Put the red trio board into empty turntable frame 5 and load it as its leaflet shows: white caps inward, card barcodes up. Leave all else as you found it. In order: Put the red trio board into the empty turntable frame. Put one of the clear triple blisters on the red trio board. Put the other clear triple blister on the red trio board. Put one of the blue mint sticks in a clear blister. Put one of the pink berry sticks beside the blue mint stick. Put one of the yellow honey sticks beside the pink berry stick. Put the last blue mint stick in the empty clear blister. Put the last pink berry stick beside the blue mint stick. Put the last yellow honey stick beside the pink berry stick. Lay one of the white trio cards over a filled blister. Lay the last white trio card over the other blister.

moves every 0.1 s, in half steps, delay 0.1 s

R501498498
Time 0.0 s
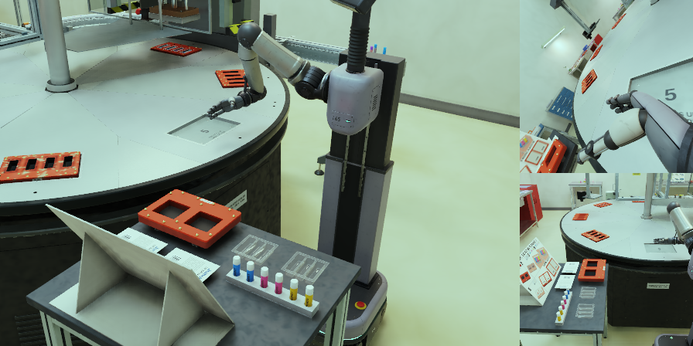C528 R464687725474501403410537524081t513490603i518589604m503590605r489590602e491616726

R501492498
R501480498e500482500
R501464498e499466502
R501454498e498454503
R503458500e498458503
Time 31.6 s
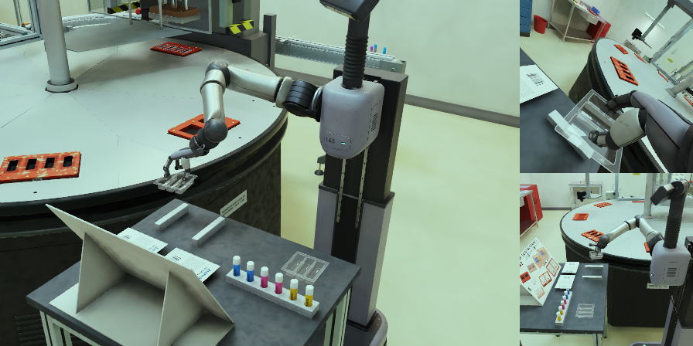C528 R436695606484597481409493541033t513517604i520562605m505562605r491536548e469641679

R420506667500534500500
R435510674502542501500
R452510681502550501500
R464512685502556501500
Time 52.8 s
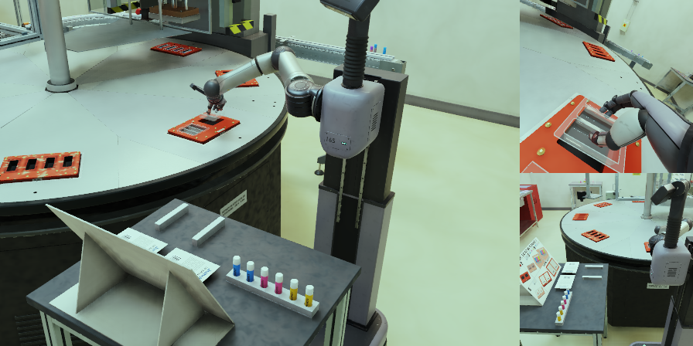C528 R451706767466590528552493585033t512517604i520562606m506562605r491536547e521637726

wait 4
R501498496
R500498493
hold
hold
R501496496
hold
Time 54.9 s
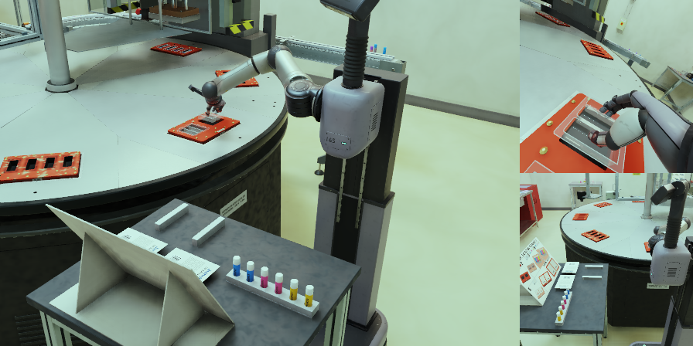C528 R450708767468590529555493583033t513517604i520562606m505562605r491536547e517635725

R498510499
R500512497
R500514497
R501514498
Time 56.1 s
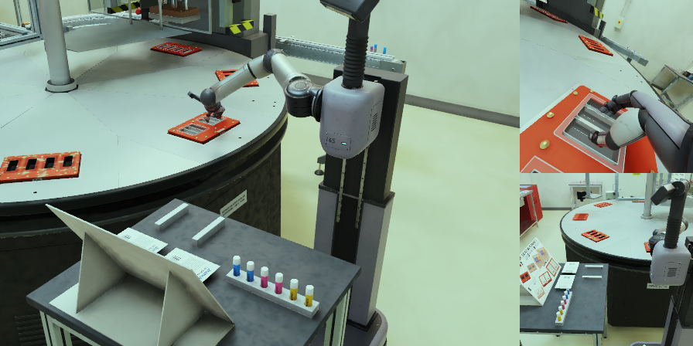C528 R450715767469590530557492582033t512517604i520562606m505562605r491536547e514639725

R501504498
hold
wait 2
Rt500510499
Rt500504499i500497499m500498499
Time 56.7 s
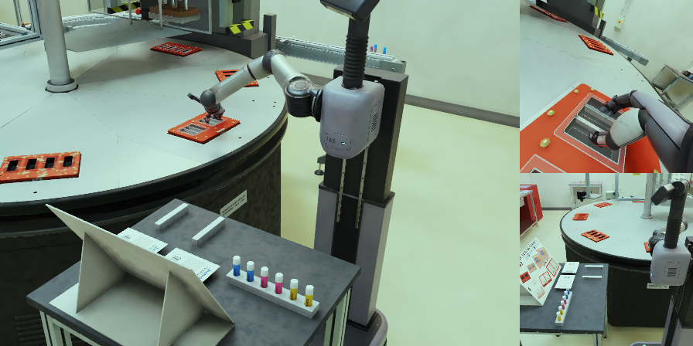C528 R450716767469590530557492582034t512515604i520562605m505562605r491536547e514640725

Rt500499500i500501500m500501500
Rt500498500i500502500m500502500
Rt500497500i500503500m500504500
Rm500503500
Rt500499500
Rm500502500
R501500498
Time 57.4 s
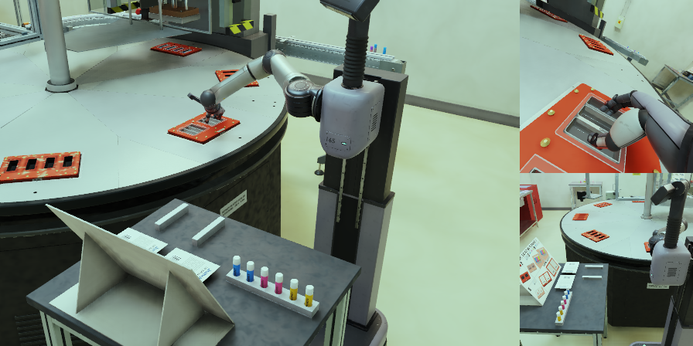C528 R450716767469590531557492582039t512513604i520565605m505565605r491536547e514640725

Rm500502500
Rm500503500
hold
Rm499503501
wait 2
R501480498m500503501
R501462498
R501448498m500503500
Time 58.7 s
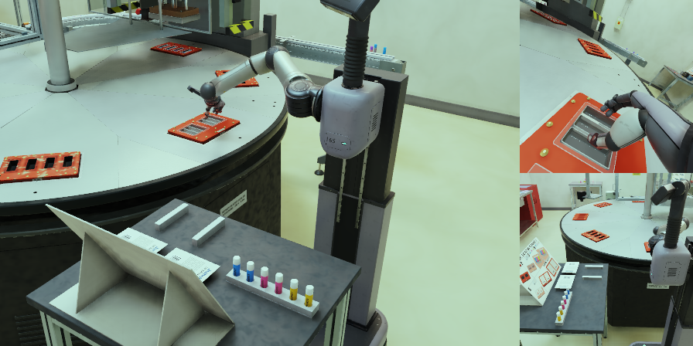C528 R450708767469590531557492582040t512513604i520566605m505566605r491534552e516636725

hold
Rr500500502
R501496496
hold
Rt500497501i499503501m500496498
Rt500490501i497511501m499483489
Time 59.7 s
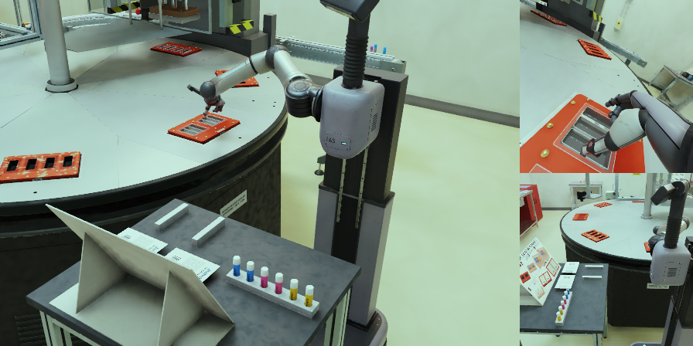C528 R450707767469590530557492582057t512492604i514587604m504538570r491534555e516635725

Ri498502499m501499493
Ri499500500m501500496
R499498494t500508501i499496501m501500497
R488496479500496503500t501516501i500490501
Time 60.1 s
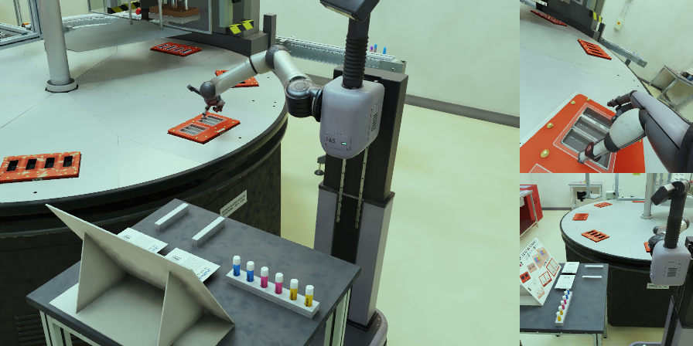C528 R450707767469590530557492582058t512492604i513587604m505537563r491534555e516635725

R472494457501492506500t501515501i500489501
R445488424500484510500t500512500i500488500
R423484393500476513500t500513500i500489500
R405482367500470513500t500512500i500489500
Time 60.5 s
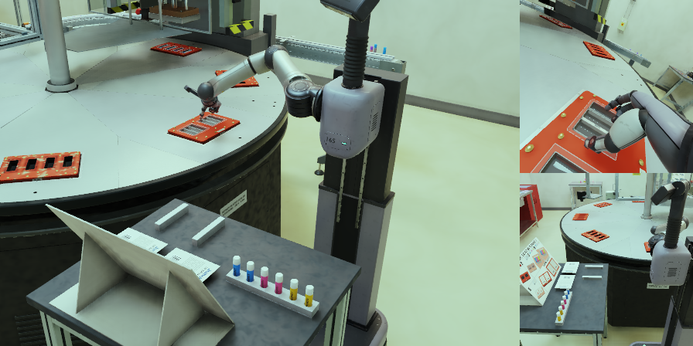C528 R443706758463589528552494585032t513509605i513572605m505537562r491534555e514635724

R397482354499466514500t500505500i500489500
R399480345499464514500t500502500i500495500
R402480340498462516500t500502500i500495500
R411480334500460517500t500499500i500499500
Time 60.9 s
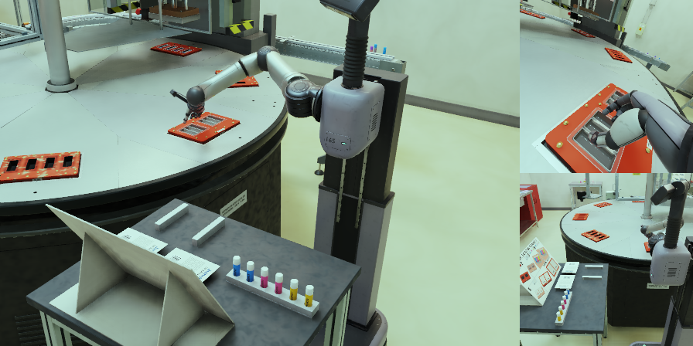C528 R426703734452586520535498594021t513516605i513563606m505537562r491534555e505636721

R419482330500458517500t501507499i501491498m500500499
R429484325499454514500t500502500i500499500m499500500
R438484322499452514500t500507499i500493499m500500499r500500499
R452484320498450513500t499499500i499503500m500500501r500500501
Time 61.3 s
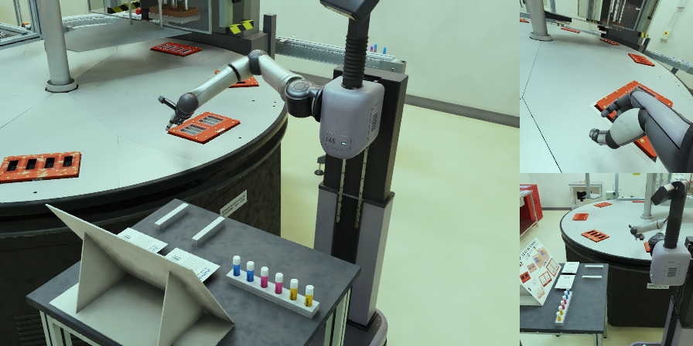C528 R414701707442581507512500599015t513520604i513558605m505536562r491534555e497639716

R465486317498448513500i499503500e451516466
R479486314499446512500m500500501r500500501e453514465
R490488313498446509500e451510459
R505490312498444509500e454514458
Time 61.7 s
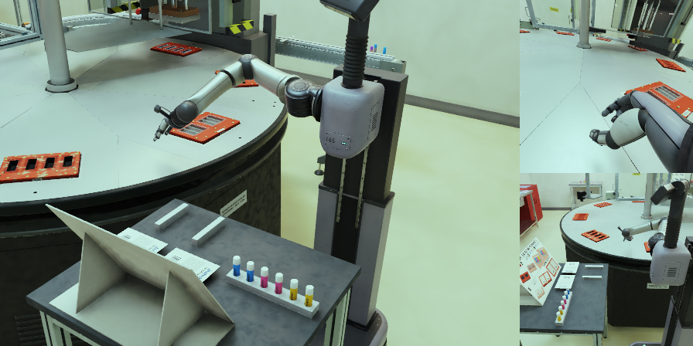C528 R409699678438577489484501599017t512519604i512561605m505536563r491533556e489641711

R517492313498444509500
R530494315500442507500
R542494317498442506500
R554494321499440504500
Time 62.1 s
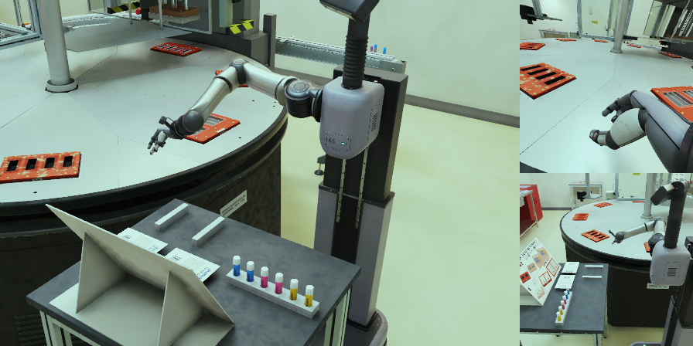C528 R412698649441575470455500589017t512519604i512561605m505536563r491533556e482645704

R564496323499440504500
R573496328500442503500
R581498331499442502500
R589498334499442502500
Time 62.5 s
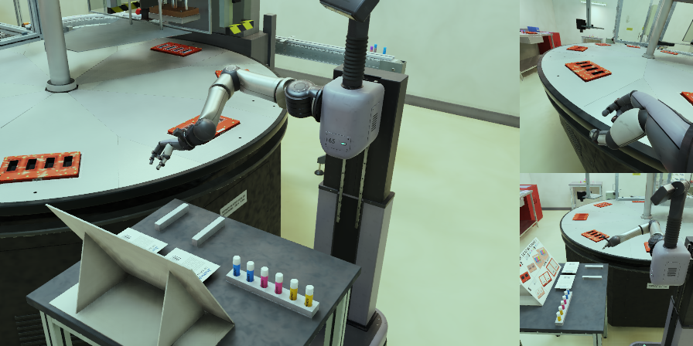C528 R423697621452574453429499571017t512519604i512561605m505536563r491533556e476649696

R595500339500442500500
R603500342500444500500
R607502346501444498500
R612502349503446500500
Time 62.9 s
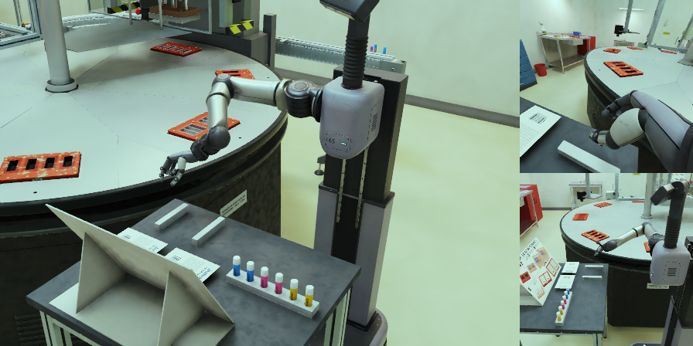C528 R439698595469574441411499546017t512519604i512561605m505536563r491533556e470653684

R615502352503446500500e474530404
R617502353501446498500e481534398
R619504354501446498500
R617504356501446498500
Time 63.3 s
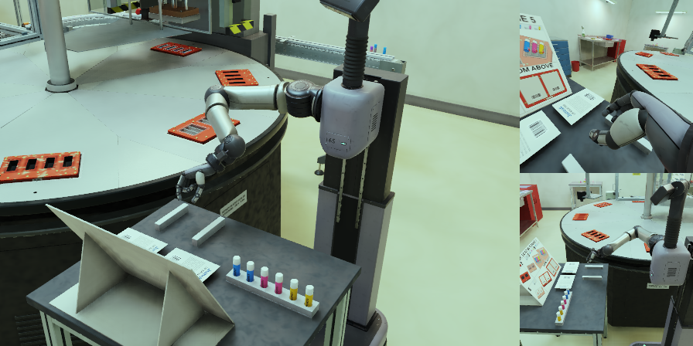C528 R457698572487575435402499518017t512519604i512561605m505536563r491533556e466658668

R616504357501448498500
R608502368501452498500
R598502381501456498500e512518404
R581500401501464498500e514518421
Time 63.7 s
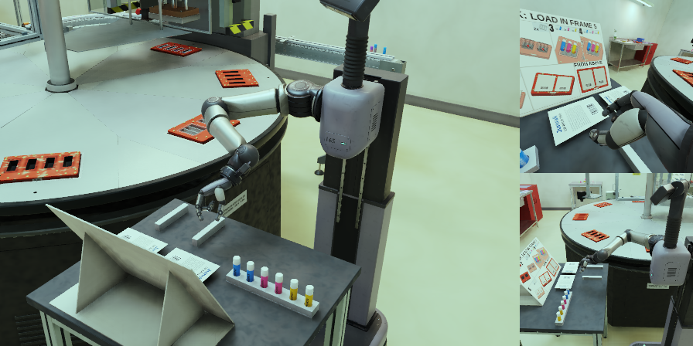C528 R475699550506576435400500491017t512519604i512561605m505536563r491533556e467661650

R567500420501470498500
R551500441500478500500
R537500457500484500500
R524500475
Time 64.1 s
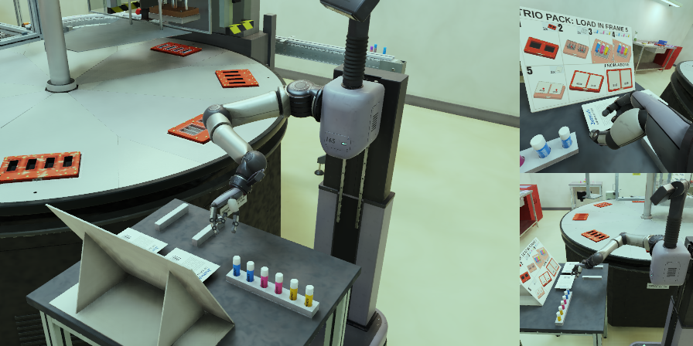C528 R484699539515576437403500477017t512519604i512561605m505536563r491533556e469663641

hold
R506498495500498500500
hold
hold
hold
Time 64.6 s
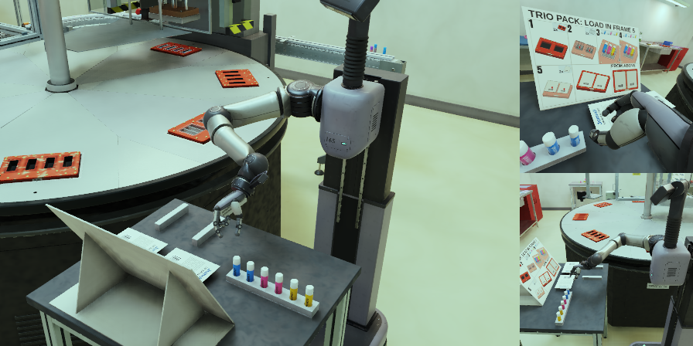C528 R486699538516576438403500475017t512519604i512561605m505536563r491533556e469663639

hold
R503498502
hold
R504498505
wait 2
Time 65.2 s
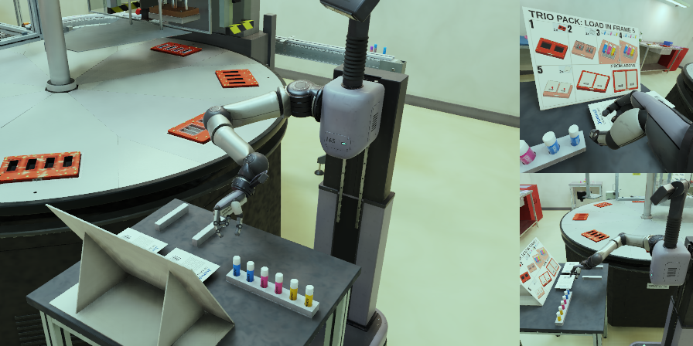C528 R486699538516576438403500475017t512519604i512561605m505536563r491533556e469663640

hold
R503500500
hold
R502500497
R509508484502500501500
R515520469
R527538448504498501500
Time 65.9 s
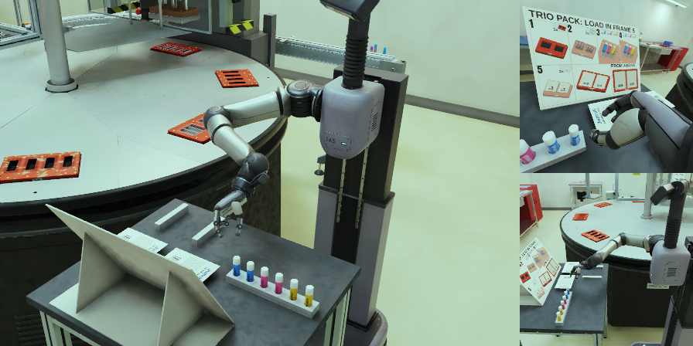C528 R486700537516577438403500475017t512519604i512561605m505536563r491533556e470663638

R535552433506498502500
R531556441
R523552460503500502500
R512534481
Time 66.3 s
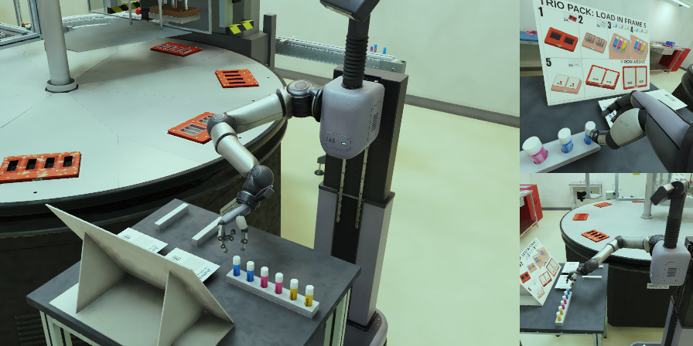C528 R490708528516579440403500474017t512519604i512561605m505536563r491533556e475667628

R505518494
hold
hold
hold
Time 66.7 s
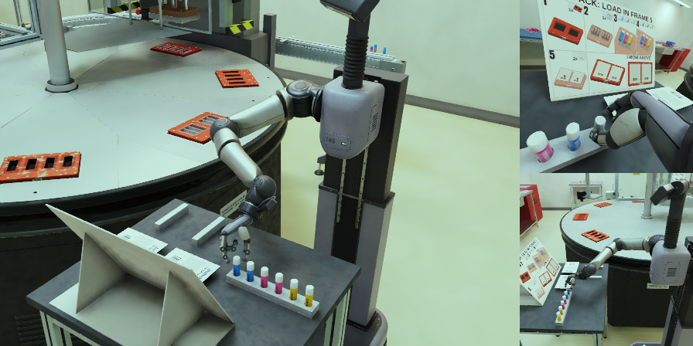C528 R491712527516579440403500475017t512519604i512561605m505536563r491533556e476668627

R503498500
Rt500504500i500497500
Rt500510500i501489500
R502498501t501504500i501497500m500500499r500500499
Rt500501500i500498500m500501500
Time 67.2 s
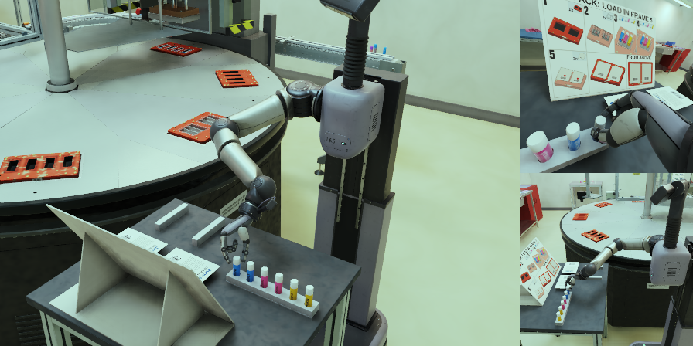C528 R491712526516579440403500475008t513525604i513554605m505536562r491534556e476668627

Rt500503500i500495500
Rt500503500i500496500m500500501
Rt500504500i500495500
Rt500502499i500497499
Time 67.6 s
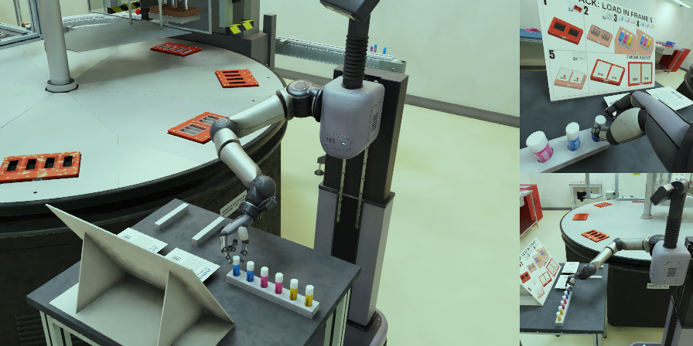C528 R491712527516579440403500475007t513525605i513553606m505537563r491533555e476668627

Rt501507498i501493498m500500498r500500499
Rt501511497i502489496m500500497r500500497
Rt501511497
Rt501512497i502489497m500500497
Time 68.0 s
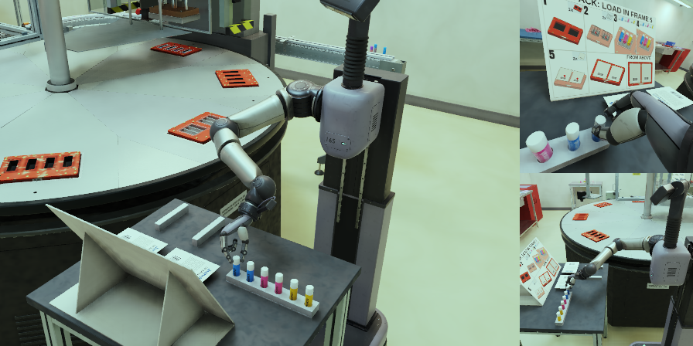C528 R491712527516579440403500475006t513526604i513551605m505537561r492534553e476668627

Rr500500498
Rm500500497r500500498
Ri501489496r500500498
R503494502
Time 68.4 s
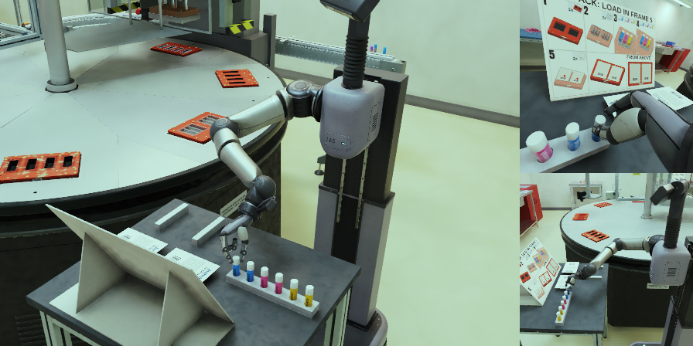C528 R491712527516579440403500475005t513526604i513552606m505537557r492534550e476668627

R503476502t501509497m500500497r500501498e498498503
R503452502i502490497e495488504
R502414501i502491497r500501498e490470503
R496388509500502500500m500500498e486454505
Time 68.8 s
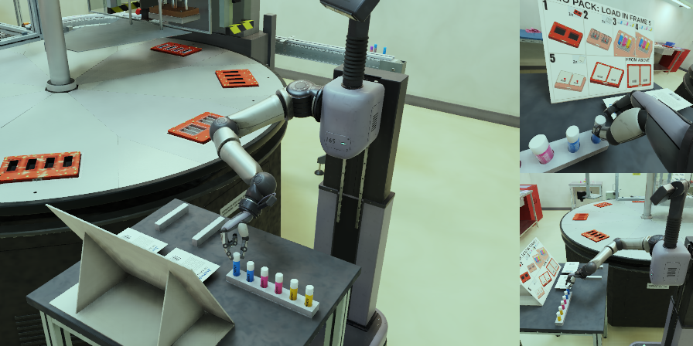C528 R491706527516579440403500475006t513526604i514552605m505537555r491535548e475666627

R470390537500514500500t501509498r500501499e476454529
R441412573500526500500m500501498r500501499e468462556
R411446606500538500500t501508498r500501499e464474583
R392472624499546502500i500492498e465484601
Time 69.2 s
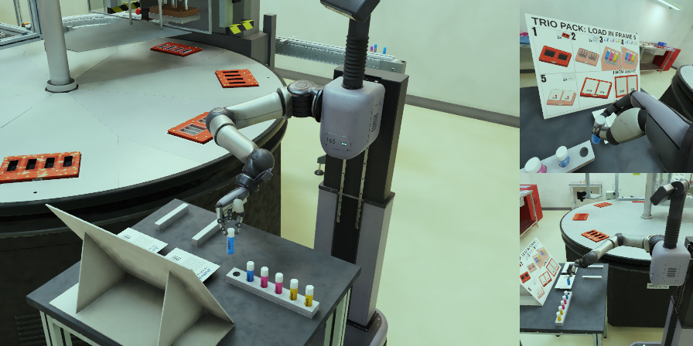C528 R483691535509579439401500485006t513526604i514551605m505538553r491536547e471660634

R385488634499550502500e470486607
R384496636499552502500e476490612
R383496637499552502500e484488612
R383498637499552502500
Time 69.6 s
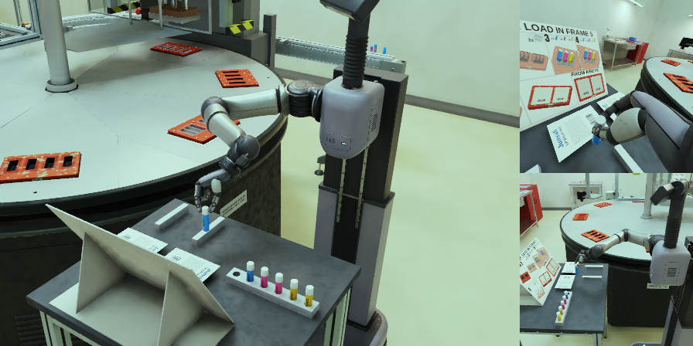C528 R464690556492578438401500512006t513526604i513552606m505538552r491536547e466658651

R383498637500552500500
R385498638500552500500
R392498642501552498500
R399498646501554498500
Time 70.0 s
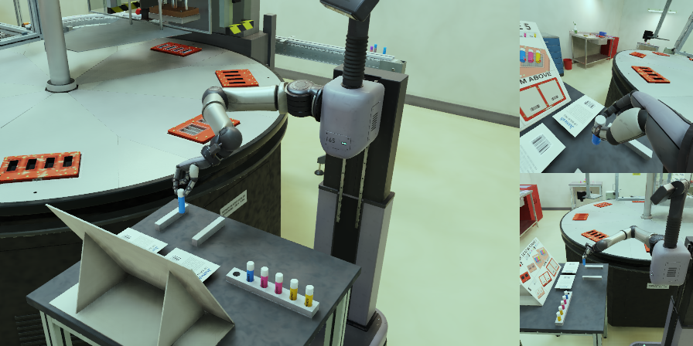C528 R445690578475578442408500539006t513526604i513552606m505538552r491536547e466655668

R409498652501554496500
R419498659502556494500
R430500665503558492500
R439500669503558490500
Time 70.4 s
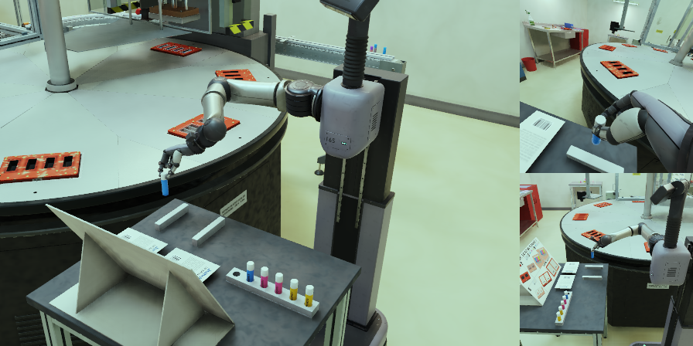C528 R431690603462579452423502564006t513526604i513552606m505538552r491536547e470651683

R449500672503558490500
R458502673502558487500
R469502676504558485500e550478580
R477504678505558484500e551476573
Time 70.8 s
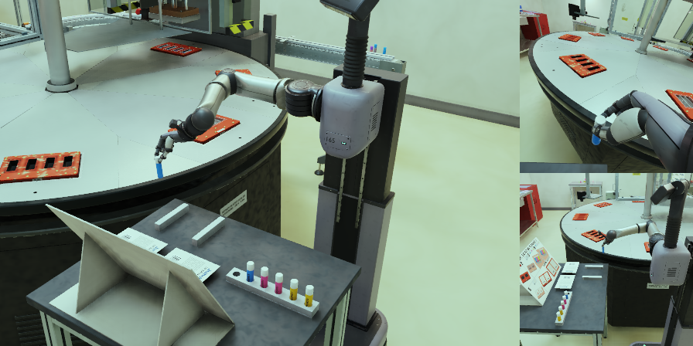C528 R422690630455582466447506585006t513526604i513552606m505538552r491536547e476648697

R485502678505556484500e555474571
R492502678503556482500
R499502679504556481500
R505504678503554480500
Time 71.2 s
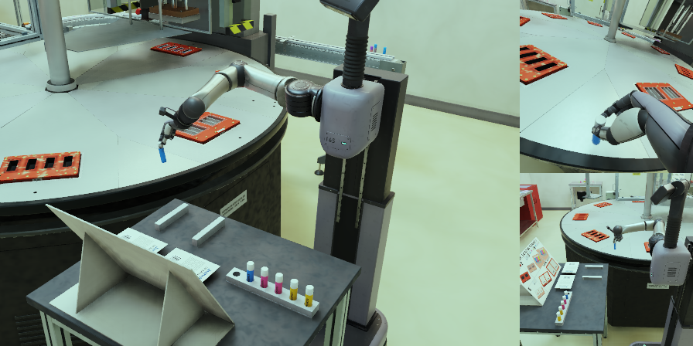C528 R420691659455587482476508597006t513526604i513552606m505538552r491536547e485644707

R509504679503554480500
R515506678503554480500e553482542
R519506679502554477500
R525506678502554477500
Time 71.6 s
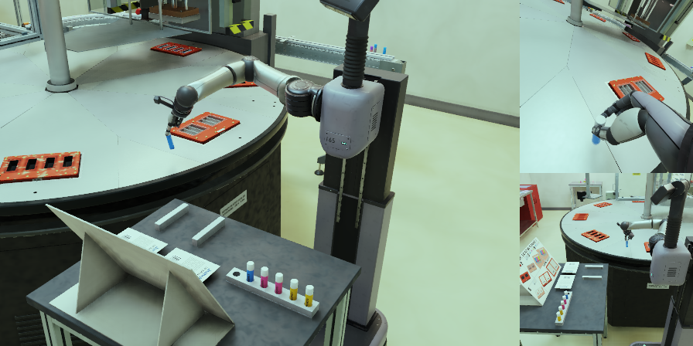C528 R422693688462592495506508600006t513526604i513552606m505538552r491536547e494642715

R527504675502552477500
R529506669502550477500
R530504654503544480500
R526504636502540481500
